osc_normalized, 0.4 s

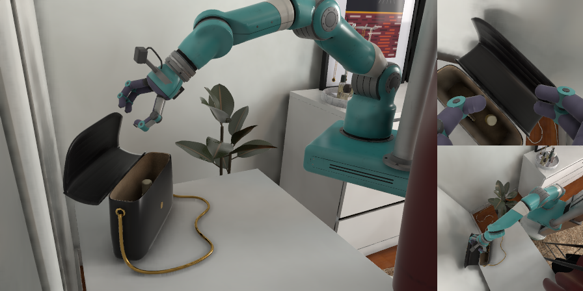R 409 597 235, 44 59 -68, 90 -34 29, 46, tips 0 -31 108, 10 30 109, -10 30 109. Camera -84 1029 449, 51 -77 -39, -83 -56 3

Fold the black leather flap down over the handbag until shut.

[0.127, 0.034, 0.025, -0.128, -0.405, 0.143, 0.12, 0.000, 0.000, 0.000, 0.000, 0.000, 0.000, 0.000, 0.000, 0.000]
